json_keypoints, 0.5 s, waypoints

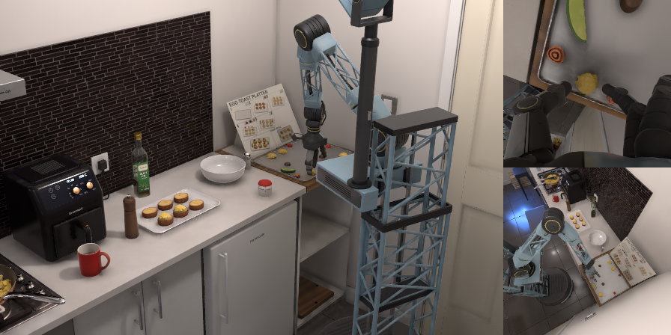R 594 -33 41, 1 0 -100, 67 -74 0, 56, tips 0 -40 176, 30 122 159, 0 38 178, -30 125 157. Camera -1778 1578 1354, 80 -43 -42, -48 -88 0
{"arm": {"points": [593.6, -33.3, 160.8, 569.0, -5.4, 40.6, 619.7, -61.3, 40.9], "thumb": [0.0, -40.5, 176.1], "index": [30.3, 122.4, 159.1], "middle": [0.0, 38.3, 178.4], "ring": [-30.3, 124.8, 156.9]}}

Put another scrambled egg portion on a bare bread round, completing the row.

{"arm": {"points": [593.7, -33.2, 147.7, 568.8, -5.0, 27.6, 620.0, -61.2, 27.9], "thumb": [0.0, -40.9, 176.2], "index": [30.3, 125.7, 155.9], "middle": [0.0, 38.6, 178.4], "ring": [-30.3, 124.9, 157.1]}}
